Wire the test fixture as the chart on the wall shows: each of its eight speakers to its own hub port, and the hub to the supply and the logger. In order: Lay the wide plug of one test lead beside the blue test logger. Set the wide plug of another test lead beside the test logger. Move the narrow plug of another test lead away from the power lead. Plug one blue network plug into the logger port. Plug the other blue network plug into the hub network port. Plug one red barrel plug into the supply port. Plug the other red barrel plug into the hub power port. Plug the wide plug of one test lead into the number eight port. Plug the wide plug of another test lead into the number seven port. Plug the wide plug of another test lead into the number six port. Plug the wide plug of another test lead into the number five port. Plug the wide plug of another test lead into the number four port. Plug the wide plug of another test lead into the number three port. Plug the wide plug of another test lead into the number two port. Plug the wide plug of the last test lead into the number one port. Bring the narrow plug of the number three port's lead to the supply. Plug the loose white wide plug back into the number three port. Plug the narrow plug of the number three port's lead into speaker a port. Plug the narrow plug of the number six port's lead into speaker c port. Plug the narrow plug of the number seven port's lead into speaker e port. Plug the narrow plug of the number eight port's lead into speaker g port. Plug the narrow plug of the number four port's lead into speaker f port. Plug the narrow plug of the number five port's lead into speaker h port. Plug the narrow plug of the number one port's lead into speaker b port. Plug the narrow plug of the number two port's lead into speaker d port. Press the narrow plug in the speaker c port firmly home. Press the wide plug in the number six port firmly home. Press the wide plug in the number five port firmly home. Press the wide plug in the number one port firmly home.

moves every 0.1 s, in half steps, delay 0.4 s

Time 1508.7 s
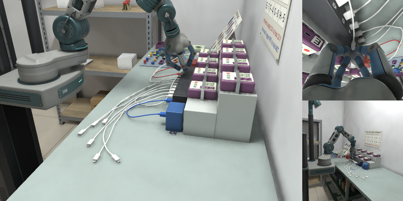C526 R536592526533591527485477596026t500478657i522500657m500522657r478500657e456493513

hold
hold
hold
Rt500505500i495500500m500495500r505500500
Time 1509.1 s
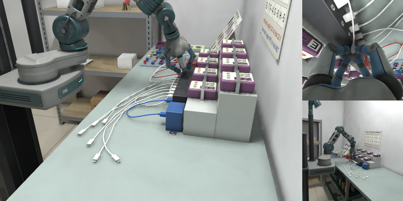C526 R536594526533591526485477596026t500478657i522500657m500522657r478500657e457493513

hold
Rt500505500i495500500m500495500r505500500
Rt500505500i495500500m500495500r505500500
Rt500505500i495500500m500495500r505500500
